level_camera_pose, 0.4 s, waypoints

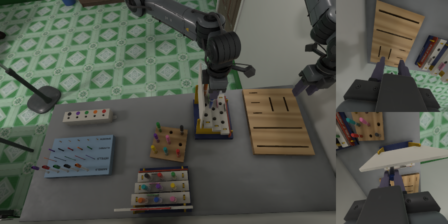R 111 540 355, 1 100 1, 2 -1 100, 15. L 448 585 372, 0 100 0, -100 0 -3, 39. Base. Camera 838, -9 88 47, 100 10 0
R528635339501600501502499600015 L612646343500600500400500497039 B500500500

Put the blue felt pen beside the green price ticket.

R524644348501600501502499600000
